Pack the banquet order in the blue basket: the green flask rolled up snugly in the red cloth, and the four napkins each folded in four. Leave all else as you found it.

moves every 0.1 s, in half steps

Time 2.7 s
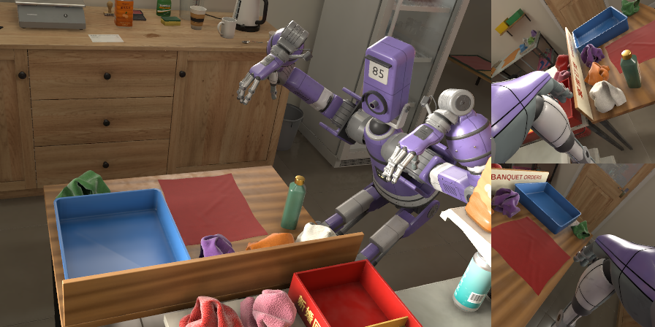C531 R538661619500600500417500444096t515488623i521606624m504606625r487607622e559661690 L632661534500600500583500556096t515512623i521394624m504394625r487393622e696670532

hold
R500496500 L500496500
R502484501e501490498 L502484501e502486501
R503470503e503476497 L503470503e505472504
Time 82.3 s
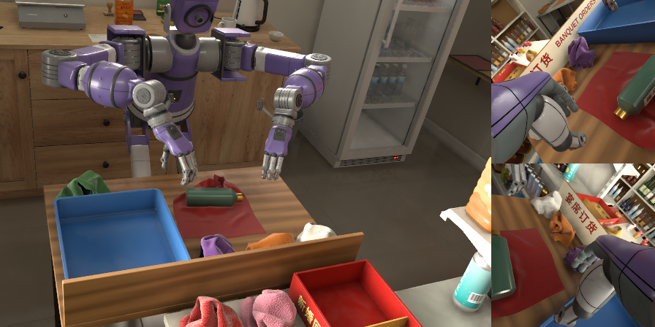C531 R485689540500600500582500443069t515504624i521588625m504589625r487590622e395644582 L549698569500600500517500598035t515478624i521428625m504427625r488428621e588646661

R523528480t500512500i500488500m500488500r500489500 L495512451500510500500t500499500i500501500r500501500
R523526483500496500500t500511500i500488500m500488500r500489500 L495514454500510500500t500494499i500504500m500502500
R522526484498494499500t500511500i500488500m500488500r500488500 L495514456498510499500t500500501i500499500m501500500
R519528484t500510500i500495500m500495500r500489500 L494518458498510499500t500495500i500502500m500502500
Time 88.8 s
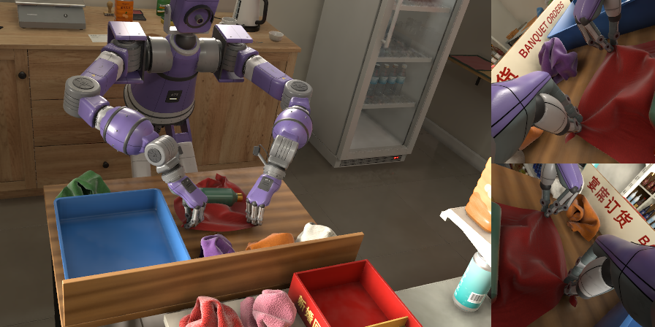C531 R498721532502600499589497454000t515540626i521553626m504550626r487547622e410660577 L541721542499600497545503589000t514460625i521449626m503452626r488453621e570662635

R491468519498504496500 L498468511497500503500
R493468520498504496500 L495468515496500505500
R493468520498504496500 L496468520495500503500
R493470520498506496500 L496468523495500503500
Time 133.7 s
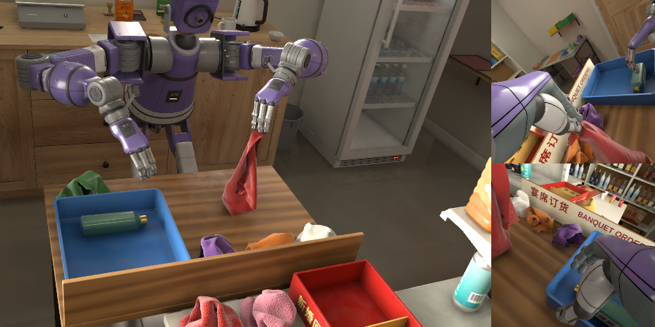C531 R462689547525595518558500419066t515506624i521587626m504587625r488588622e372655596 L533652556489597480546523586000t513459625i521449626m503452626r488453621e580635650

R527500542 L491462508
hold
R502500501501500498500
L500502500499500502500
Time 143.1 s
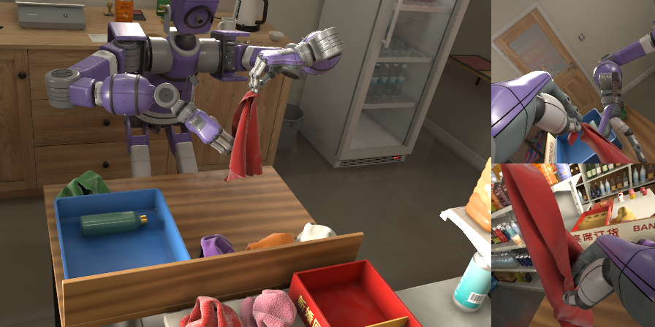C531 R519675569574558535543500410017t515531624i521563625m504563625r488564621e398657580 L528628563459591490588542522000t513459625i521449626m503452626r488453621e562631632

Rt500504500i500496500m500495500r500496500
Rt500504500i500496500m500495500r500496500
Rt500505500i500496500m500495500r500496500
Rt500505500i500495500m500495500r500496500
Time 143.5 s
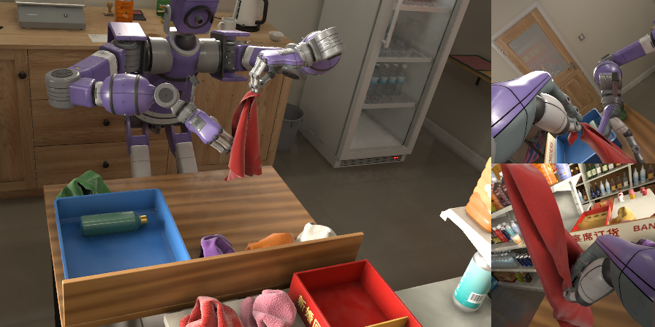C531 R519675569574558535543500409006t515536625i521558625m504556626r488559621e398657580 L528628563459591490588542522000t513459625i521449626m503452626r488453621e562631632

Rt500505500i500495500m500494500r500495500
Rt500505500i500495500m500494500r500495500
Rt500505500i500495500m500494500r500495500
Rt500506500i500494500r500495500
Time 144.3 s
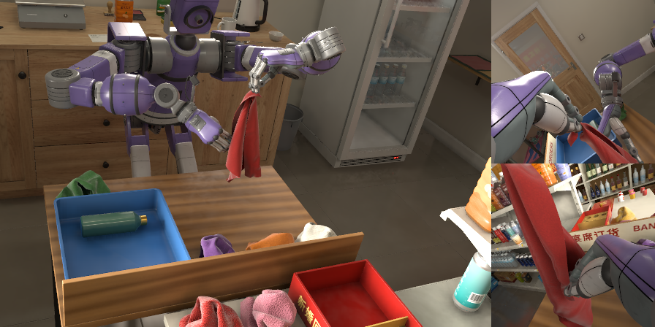C531 R519675569574558535543500410000t514540626i521550625m504547625r488547622e398657580 L528628563459591490588542522000t513459625i521449626m503452626r488453621e562631632

Rt502520493i499491497
Rm500496498
hold
hold
hold
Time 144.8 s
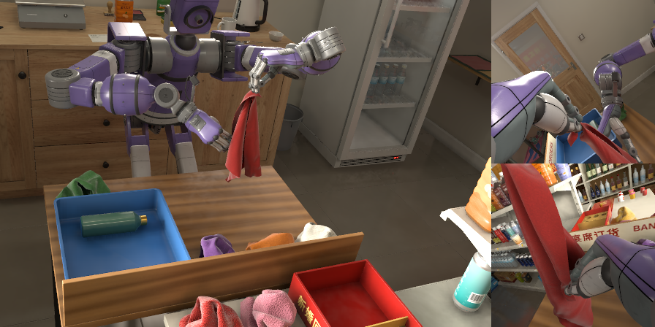C531 R519675569574558535543500410000t514541625i522551626m504546625r488547622e398657580 L528628563459591490588542522000t513459625i521449626m503452626r488453621e562631632

R491494489495500503500 L508500497502488501500
R484486478491498508500 L514500493504478501500
R481482473488498511500 L518502492507472501500e530504526
R480480474485498511500 L517502493507472501500e530500529
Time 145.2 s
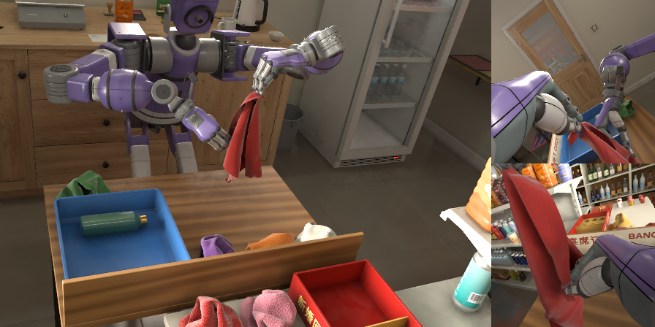C531 R516672565570564532544496410000t514541625i522551626m504546625r488547622e397654580 L530628561461591487583541536000t513459625i521449626m503452626r488453621e566632635

R478480473485498511500 L517500493504472501500
R478480473487498512500 L517502493504472501500
R480476472488498511500 L518504494506472500500
R480474472488498511500 L518506494506472500500
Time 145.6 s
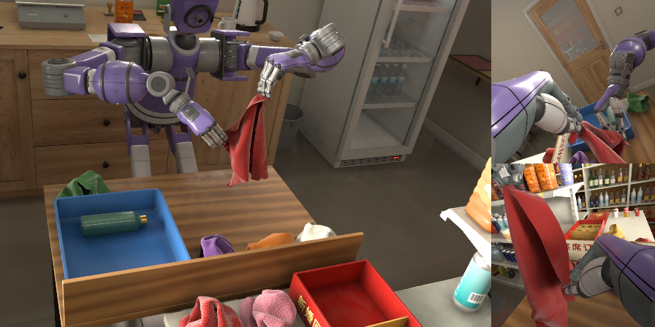C531 R511668559565572526545491411000t514542625i522551626m504546625r488547622e395650581 L534629560464592483574539554000t514459625i521449626m503452626r488453621e572633640

R478474473486496509500 L517508496504472501500
R477472472485496511500 L518510497504472501500
R478470470487498512500 L520514496507472501500
R481468470487498512500 L517512493507472501500
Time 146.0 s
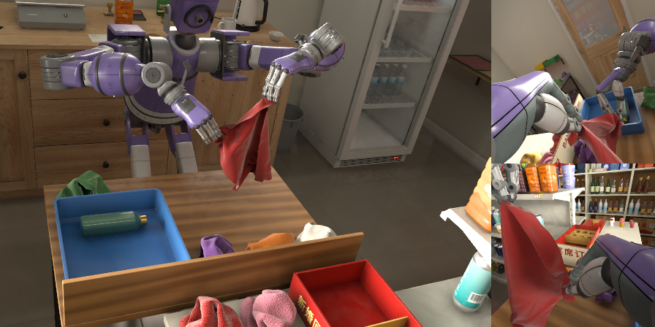C531 R506662553558579520548487413000t514542625i522551626m504546625r488547622e395646582 L538631559467592480562537569000t514459625i521448626m503452626r488453621e577634646

R482468471486498509500 L514514493506472500500
R484468473486498509500 L512516495506472500500e515492526
R484466473488498511500 L512518495506472500500
R485466474487498512500e506472502 L511518494504472501500
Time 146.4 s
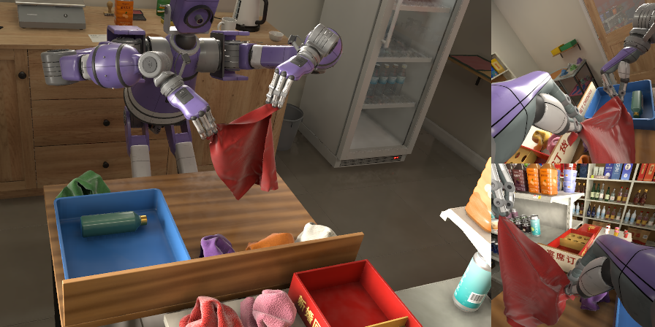C531 R503656547552585513551482416000t514542625i522551626m504546625r488547622e395643582 L541634558471593477546534582000t514459625i521448626m503453626r488453621e579633650

R487464473485498511500 L508518494504472501500
R490466475486498509500 L507516492506472500500m502505497
R491468477488498511500 L505514491506472500500
R491468477487498512500 L504514490506472500500
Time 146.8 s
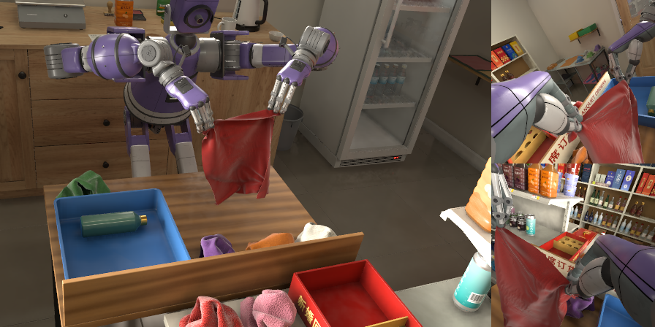C531 R500649541544589506554478419000t514542625i522551626m504546625r488547622e398638582 L542638556476594476529531591000t514459625i521448626m504452626r488453621e581631653

R494468476485498511500 L504516490507472501500
R494470476486498509500 L502514489504472501500
R496470478486496509500 L501514487504472501500
R496474480488498511500 L499512489506474500500e490476499
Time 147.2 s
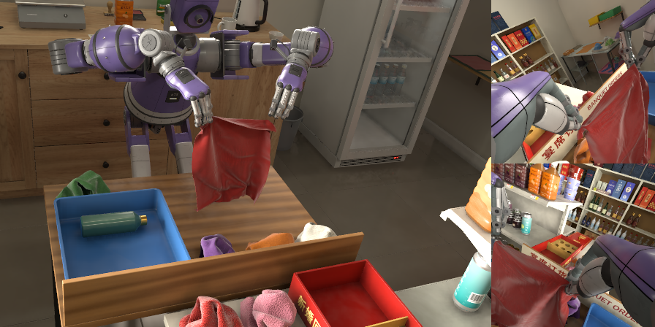C531 R499643536538593498557475422000t514543625i522551626m504546625r488547622e401634582 L543641553480595475510527596000t514456625i521450626m504453626r488453621e580629654

R499482489 Le491480498
R498494496497500503500 L500502497501494498500
R500500500
L500500500500500500500t501501500i499500500m500497499r500496500
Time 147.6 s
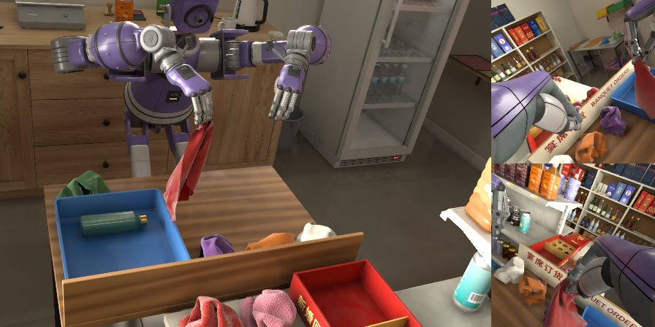C531 R498641535535593496558474423000t514543625i522551626m504546625r488547622e402632582 L543642553482595475505526596000t514456625i521450626m504452626r488453621e579627654

hold
Li500501500
Lt501495498i500504498m500501499
Lt501496499i500502499m500501500
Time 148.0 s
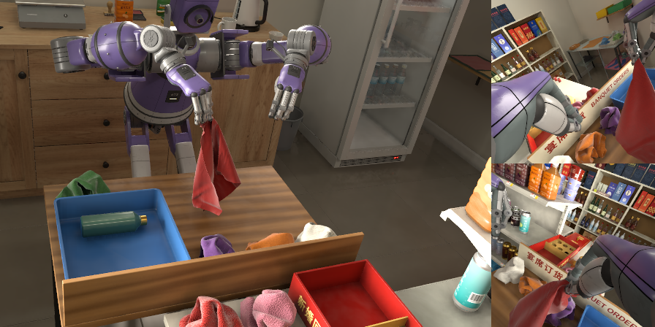C531 R498641535536593496558474423000t514543625i522551626m504546625r488547622e402632582 L543641553482595475505526596000t513458625i521450625m504450625r488450621e579627654

hold
Lt502496499
Lt502497499
Li500499500
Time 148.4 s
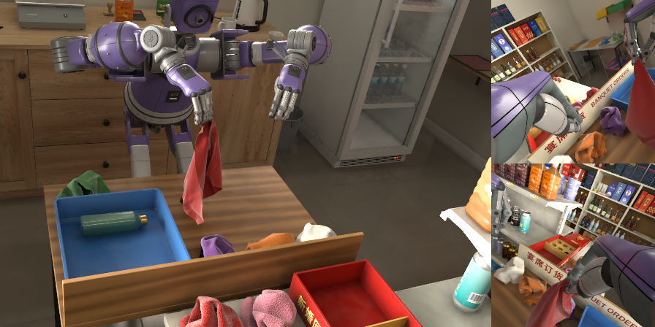C531 R498641535536593496558474423000t514543625i522551626m504546625r488547622e402633582 L543641553481595475505526596000t513459625i521451625m504450625r488450621e579627654

hold
Lt501497499i501499500
hold
hold
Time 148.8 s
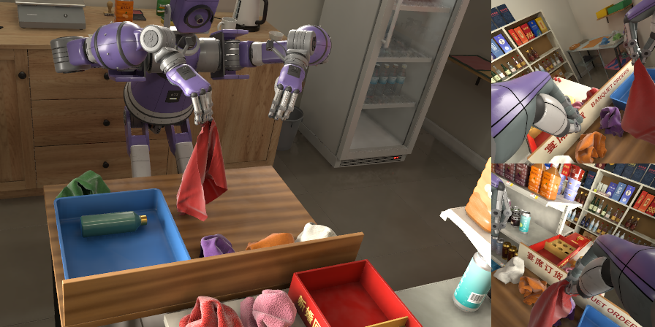C531 R498641535536593496558474423000t514543625i522551626m504546625r488547622e402633582 L543641553481595475505526596000t513459625i522451625m504450625r488450621e579627654

Lt501498499i500498500
hold
hold
Lt501497499
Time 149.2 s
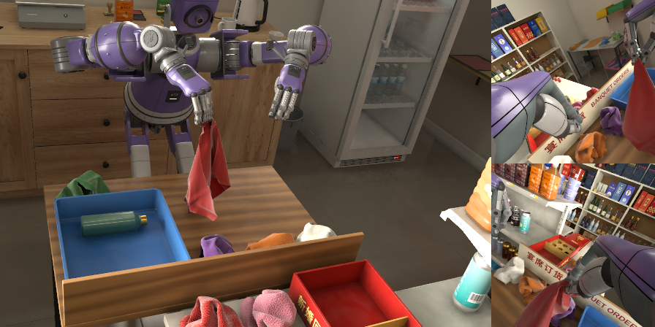C531 R498641535536593496558474423000t514543625i522551626m504546625r488547622e402633582 L543641553481595475505526596000t513460624i521451625m504450625r488450621e579627654

hold
hold
hold
hold
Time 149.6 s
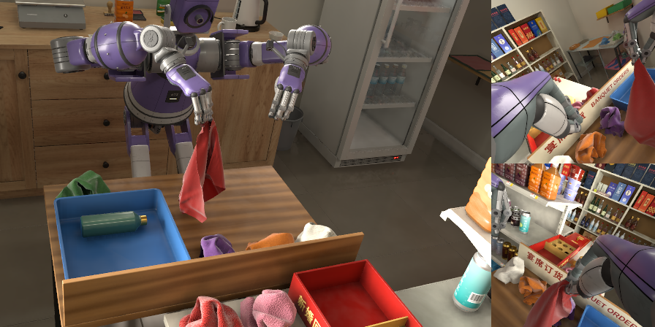C531 R498641535536593496558474423000t514543625i522551626m504546625r488547622e402633582 L543641553481595475505526596000t513459624i521451625m504450625r488450621e579627654

hold
hold
hold
hold
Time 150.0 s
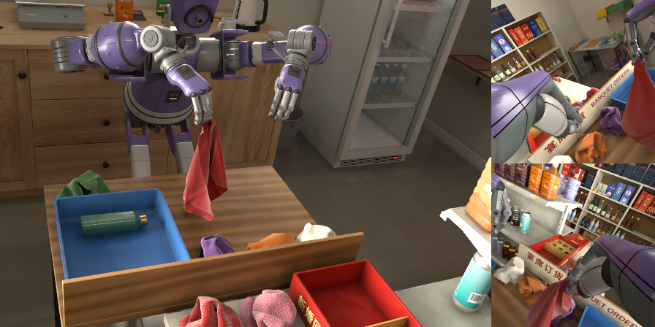C531 R498641535536593496558474423000t514543625i522551626m504546625r488547622e402633582 L543641553481595475505526596000t513459624i521451625m504450625r488450621e579627654

hold
Li501498500
hold
hold
